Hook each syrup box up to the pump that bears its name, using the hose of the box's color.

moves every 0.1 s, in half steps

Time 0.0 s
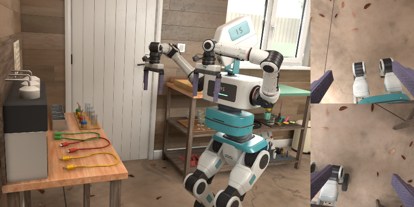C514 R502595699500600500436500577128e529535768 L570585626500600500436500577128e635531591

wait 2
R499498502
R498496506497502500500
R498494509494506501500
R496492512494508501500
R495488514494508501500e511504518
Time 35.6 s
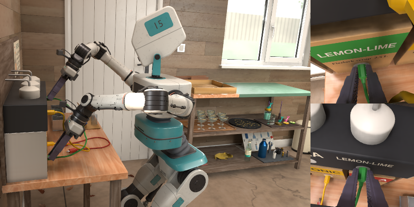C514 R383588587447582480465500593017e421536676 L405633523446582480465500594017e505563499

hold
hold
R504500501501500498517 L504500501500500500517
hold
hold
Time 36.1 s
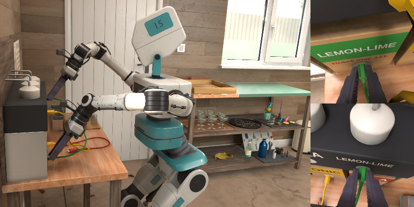C514 R383588587447583480465500594017e421536676 L405633523446582480465500594017e505564499

hold
hold
L500500500
R508494503 L503498502
R523480510 L514490505
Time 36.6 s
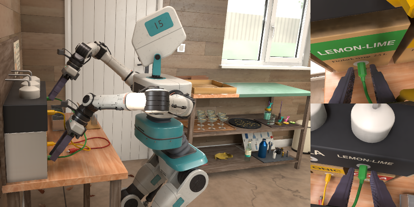C514 R385587588448583480464500593034e422536676 L407632524446582480465500594034e506563499

R547472521 L528476509
R571472531500494500500 L543462513
R584486541500488500500 L550450513e539474495
R588508546500486500500 L554444505
R583536543500482500500e510502553 L554444498
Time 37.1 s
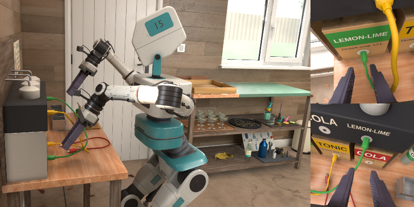C514 R405585598449582475456500590034e425532687 L419620526446582480465500594034e516559497

R573564533501478498500 L554444495
R555584517501478498500 L550440500500500497500
R534596501501480498500 L545440507
R520602490501480498500e474532491 L542440514
R512604484501482498500e470534483 L540440520
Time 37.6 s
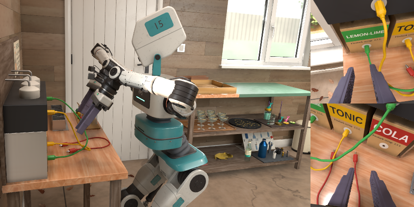C514 R416607600454582466440500580034e422539693 L431605527446582480465500594034e528555496

R504600481500484500500e469538474 L535440527
R496592475500486500500e467542470 L530442530
R485580471500490500500e470540467 L527448531
R475568466498494499500e477536465 L522454527
R474552468 L516464522
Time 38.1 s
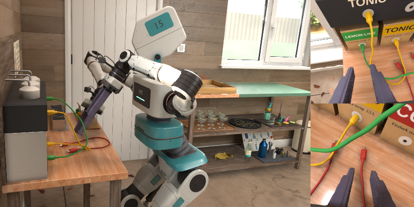C514 R414631593459583461432500573034e413549684 L440589535447582480465500594034e530548499

R478534476 L511476516
R484518485 L506486509
hold
hold
L500500500
R500500500
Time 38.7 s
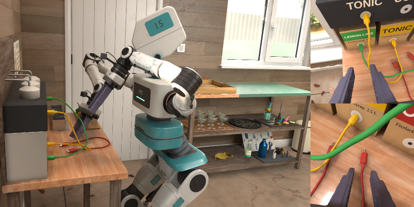C514 R410636589459582461432500573034e412553680 L441586538447582480465500594034e530546500

R495502494
R484508485502498501500
R474514478
R466518472
R469518471
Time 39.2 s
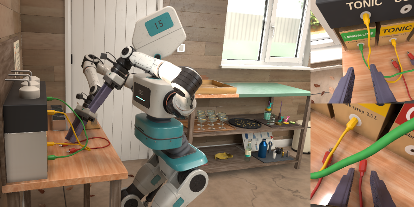C514 R405639585459583461431499572034e411555677 L441586538447582480465500594034e530546500

R478514479
R487508488
R496506495
R498504499
hold
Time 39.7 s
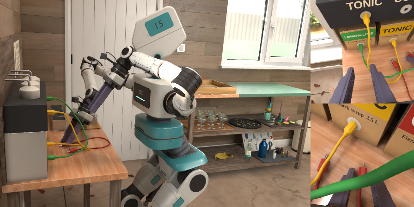C514 R402641581459583461431500572034e410557674 L441586538447582480465500594034e530546500

hold
R500500500500500500466
hold
hold
hold
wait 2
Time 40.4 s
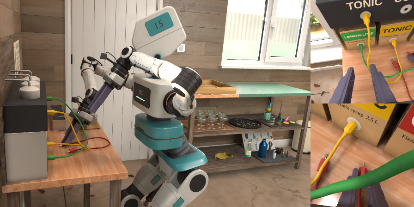C514 R402641581459583461431500572017e410557674 L441586538447582480465500594034e530546500

hold
hold
R502492507 L504498521500496500500
R505486514 L508496546500492500500e479464524
R504478525498502499500 L510494573500488500500e464446541
R503472532497504498500 L511494591500484500500e448436556
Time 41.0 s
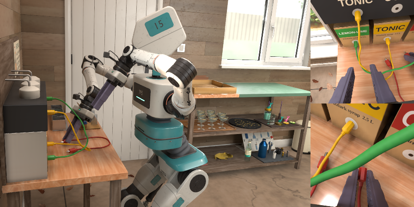C514 R402638585459582461432501573017e410556678 L443585550448582476458500591034e525539505

R499468542494510495500 L510504600500482500500e439432571
R493472545492514494500 L508518596500480500500
R489480542492516494500 L494550571501480498500
R485488536490518493500 L481580546503482500500
R485490534490518493500 L473594532503482500500e425498553
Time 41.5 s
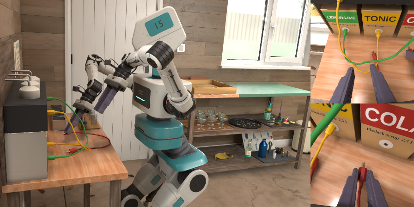C514 R400632597458581460443511582017e413555693 L442598569454582467442500582034e506526524

R483488535490518493500 L471594535502484501500e423502562
R485490536489518494500 L470590543500484500500
R486492535489518494500 L470588543500484500500
R486490532490516493500 L471586535502486501500
R487490528492514494500e514504538 L472582524502490501500
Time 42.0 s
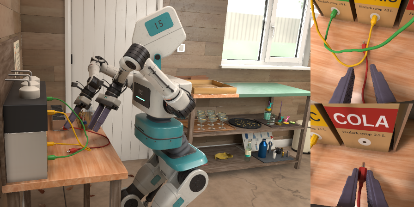C514 R396629606456580459458523588017e416559706 L434623580460582460430501572034e484531543

R489492524494512495500e513502530 L473576509
R491494518495510496500 L477568498502498501500
R495496514497508498500 L482552494
R496496509497506498500 L488534493
L494516495
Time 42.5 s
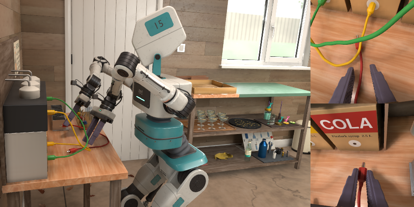C514 R394627610456580459466528590017e418560712 L428638579460582460429500570034e475539547

hold
hold
hold
hold
L493512490500498500500
L484522481
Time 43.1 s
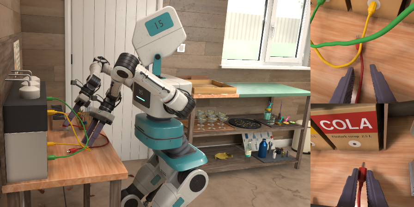C514 R394627610456580459466527590017e418560712 L427639577460582459428500570034e474540547

L475518471500498500500
L468508466
L462500464500500500500
L462500464e506502482
L469500469
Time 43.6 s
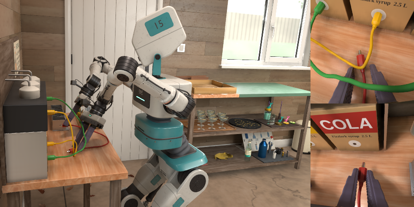C514 R394627610456580459466527590017e418560712 L418641568461583459428500569034e475543542

L477498478
L487498488
hold
hold
hold
L497502498500498500500
